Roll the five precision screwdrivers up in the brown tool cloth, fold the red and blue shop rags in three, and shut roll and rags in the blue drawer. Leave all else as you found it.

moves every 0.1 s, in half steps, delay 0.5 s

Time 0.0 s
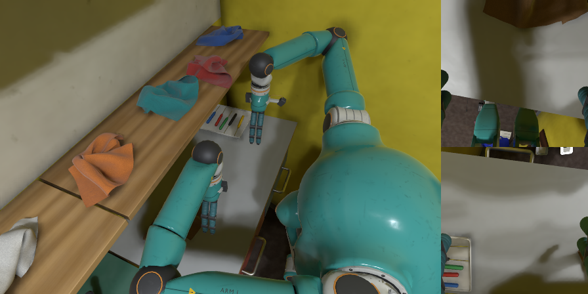C545 R520656428500600500474500404126t500425646i512574647m488574647e584602466 L482674357501600500526500596126t500575645i512426647m488426647e461624286

hold
B498502498
B495508494
B490516487
B485523482
B480528477
B478532474
B477533473
B478533473
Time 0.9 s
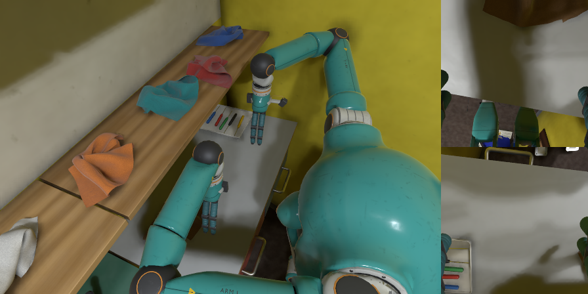C545 R522656427500600500473500404126t500425646i512574647m488574647e585602465 L483674356501600499527500596126t500575645i512426647m488426647e461624285

B480530475
B483526479
B487519484
B492512490
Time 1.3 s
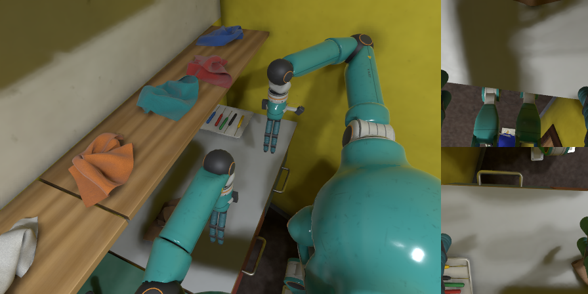C545 R534656415500600500466500406126t500425646i512574647m488574647e598602451 L490674347501600499534500594126t500575645i512426647m488426647e463624279

hold
hold
hold
hold
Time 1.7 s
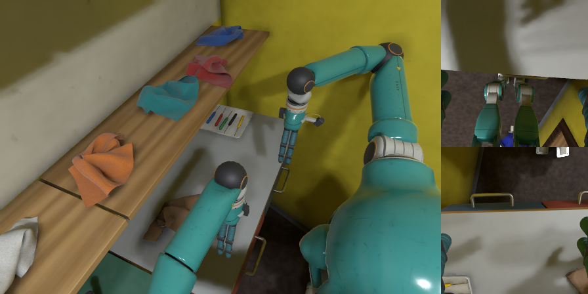C545 R544655403500600500459500409126t500425646i512574647m488574647e612602433 L496674338501600500541500591126t500575645i512426647m488426647e464624272

hold
hold
hold
hold
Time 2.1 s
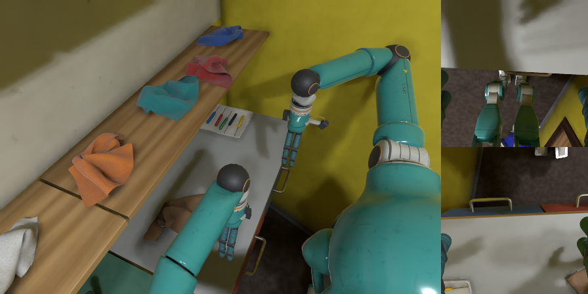C545 R546656401500600500458500409126t500425646i512574647m488574647e615602429 L497674337501600499542500591126t500575645i512426647m488426647e464624271

R500500502
R493502505500494502500
R484504512499488506500e497520508
R475506520498480510500e494542515
R465510527500472512500e487552518
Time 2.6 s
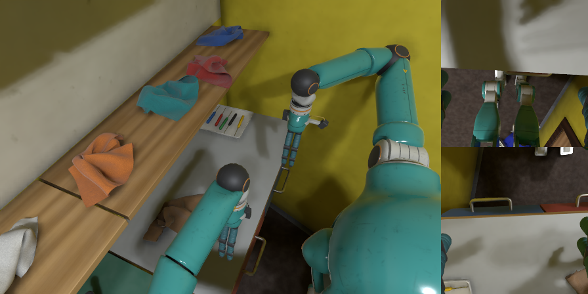C545 R546656401500600500458500409126t500425646i512574647m488574647e615602429 L497674337501600499542500591126t500575645i512426647m488426647e464624271

R455514529502462514500e479558519
R443520527504454515500e466564521
R431524524506448515500e450570518
R421526516508442513500
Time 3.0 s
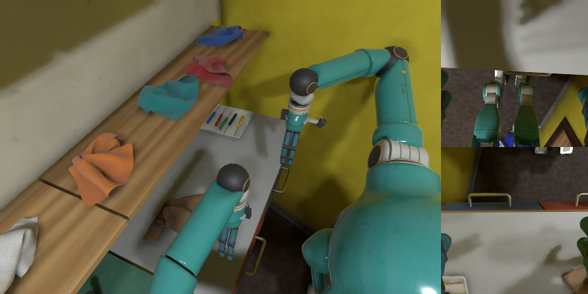C545 R544656403498600500464499407126t500425646i512574647m488574647e615603430 L497674337501600499542500591126t500575645i512426647m488426647e464624271

R412526506512436514500
R405526497516432513500
R405522485521432509500
R405516475523432508500
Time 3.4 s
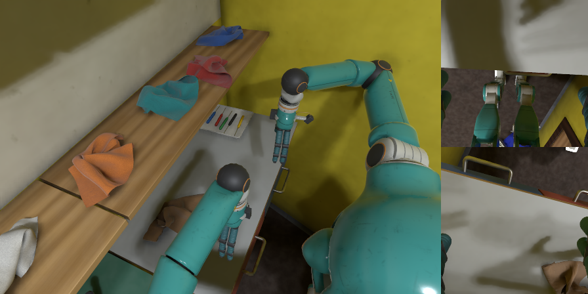C545 R533660409488599498493498400126t500425646i512574647m488574647e610616434 L497674337501600499542500591126t500575645i512426647m488426647e464624271

R408512467525434506500e401520484
R417508464526440504500
R429502464526448504500
R443500467522456501500
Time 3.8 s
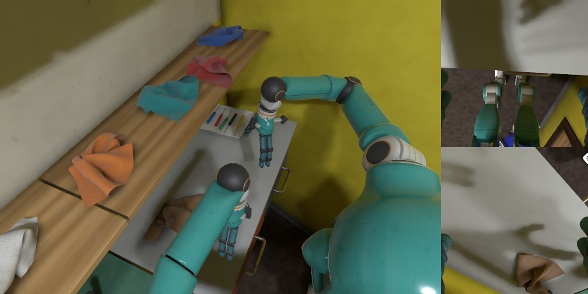C545 R514666409480598499540508409126t500425646i512574647m488574647e594631436 L497674337501600499542500591126t500575645i512426647m488426647e464624271

R458498473518466501500
R475498482512480502500
R489498492506492501500
hold
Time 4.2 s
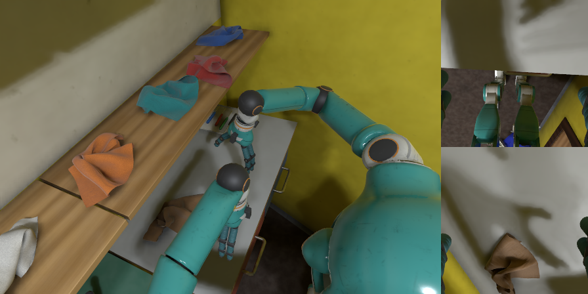C545 R495668403476597507576523439126t500425646i512574647m488574647e573636433 L497674337501600499542500591126t500575645i512426647m488426647e464624271

R500500500
hold
hold
L494500497500496500500
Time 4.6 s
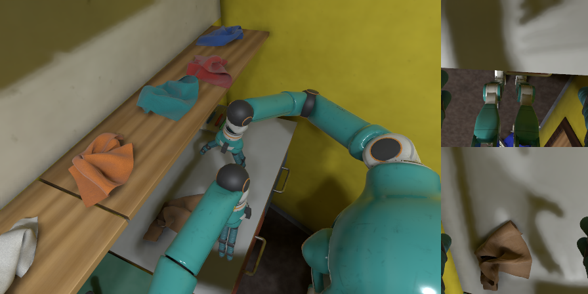C545 R486667398473596512587530460126t500425646i512574647m488574647e561636430 L497674337501600499542500591126t500575645i512426647m488426647e464624271

L489498494502490500500
L479496491504480501500
L474496488506474503500
L470496485506472503500
L468496485506470503500
L468496485506470501500
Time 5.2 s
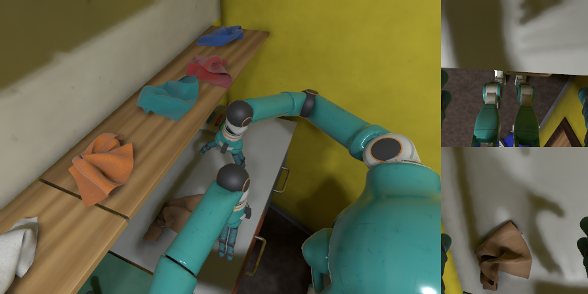C545 R486667397473596513587530460126t500425646i512574647m488574647e561636429 L496674337501600499541500591126t500575645i512426647m488426647e464624270

L468496487508470503500
L468494487508470503500
L470494485506470503500
L468496485506470501500
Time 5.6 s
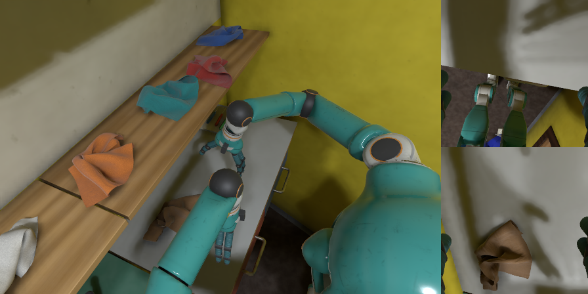C545 R486667397473596513587530460126t500425646i512574647m488574647e561636429 L491673335499600503525497597126t500575645i512426647m488426647e463624265

L468496485506472501500
L470496485506472503500
L470494487506470503500
L470496487506470503500
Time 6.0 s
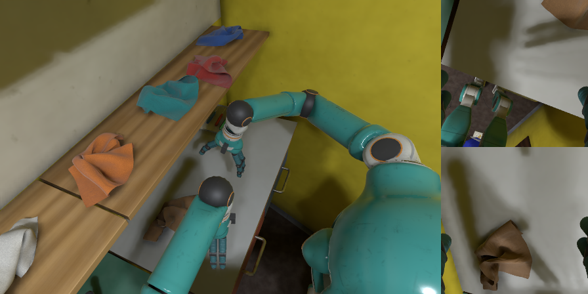C545 R486667398473596513587530460126t500425646i512574647m488574647e561636429 L484672332496600507502493600126t500575645i512426647m488426647e462623258

L468496485506470503500
L468496485506470503500
L468496485506470503500
L468496487506470503500
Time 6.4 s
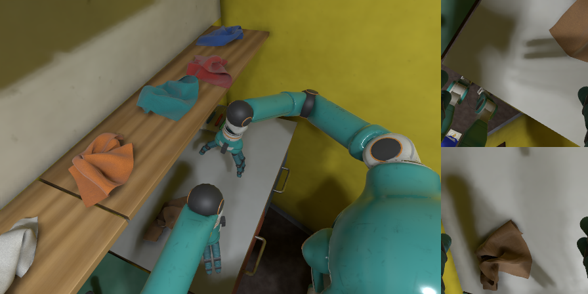C545 R486667398473596513587530460126t500425646i512574647m488574647e561636429 L477671328493599510481488597126t500575645i512426647m488426647e461623251

L468494487508470503500
L470494487508470501500
L470496485506470501500
L468496485506470503500
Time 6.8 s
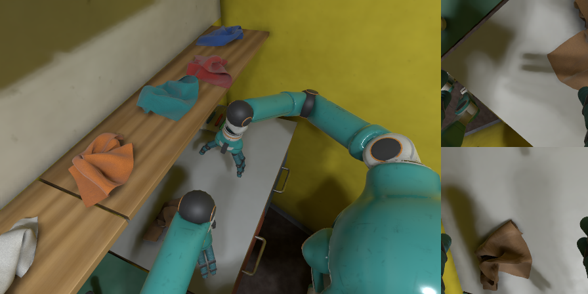C545 R486667398473596513587530460126t500425646i512574647m488574647e561636429 L470670325488599512460484590126t500575645i512426647m488426647e461623246

L468496485506472503500
L470496487506472503500
L470496487506470503500
L468494487506470503500
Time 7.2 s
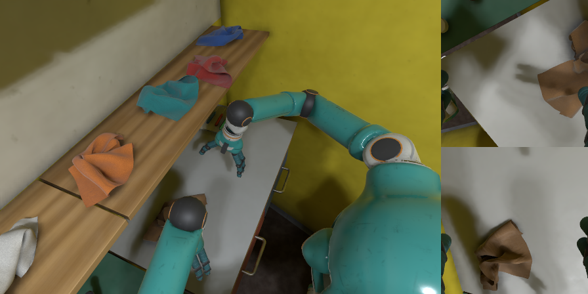C545 R486667398473596513587530460126t500425646i512574647m488574647e561636429 L464669323483598514441479578126t500575645i512426647m488426647e461622241

L468494485506470503500
L474496488506474503500
L481498491504482501500
L488498496502490500500
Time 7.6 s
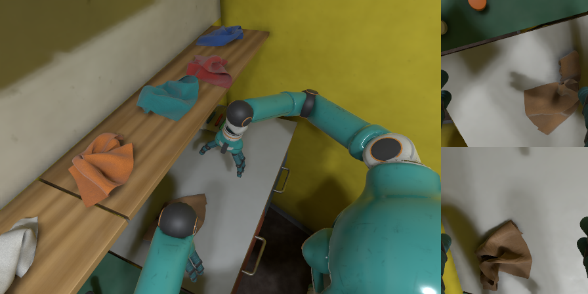C545 R486667397473596513587530460126t500425646i512574647m488574647e561636429 L457669319479597514426475563126t500575645i512426647m488426647e462622238

hold
L500500500
L500500500500500500500
Rt500501500i500499500m500499500
